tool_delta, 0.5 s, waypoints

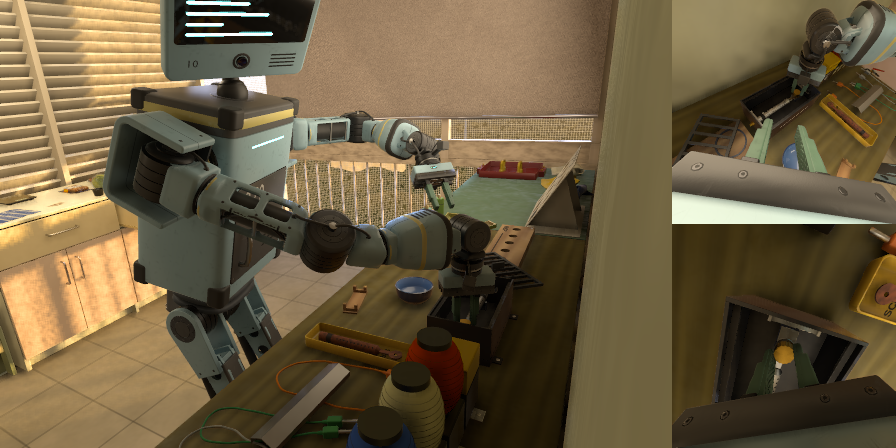R 257 538 872, 0 100 0, -100 0 -2, 25. L 265 340 1128, 14 64 -75, -99 1 -17, 32. Base. Camera 609, -2 32 95, 100 6 0

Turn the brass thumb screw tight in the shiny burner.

R500501501499500604475 L500500500 B500500500
